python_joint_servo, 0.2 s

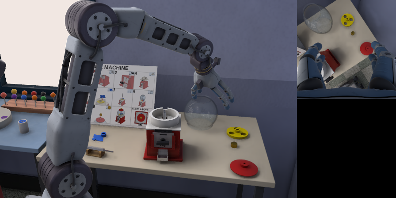R joints 46 11 103 11 39 69, 755 -409 265, 41 -25 -88, -52 -85 0, 124, tips 18 -70 147, 18 70 147, -18 71 146, -18 -70 147. Torso joints 271. Base. Camera -308 -374 728, 89 18 -41, 19 -98 -1
arm.servo_j([0.800, 0.195, 1.789, 0.186, 0.679, 1.205])
arm.gripper.move(0.124)
arm.move_thumb(0.018, -0.070, 0.147)
arm.move_index(0.018, 0.070, 0.147)
arm.move_middle(-0.018, 0.071, 0.146)
arm.move_ring(-0.018, -0.070, 0.147)
torso.move(0.271)
base.move(0.000, 0.000, 0.000)

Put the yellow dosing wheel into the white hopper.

arm.servo_j([0.793, 0.215, 1.777, 0.170, 0.667, 1.238])
arm.gripper.move(0.119)
arm.move_thumb(0.018, -0.066, 0.147)
arm.move_index(0.018, 0.066, 0.147)
arm.move_middle(-0.018, 0.067, 0.146)
arm.move_ring(-0.018, -0.067, 0.147)
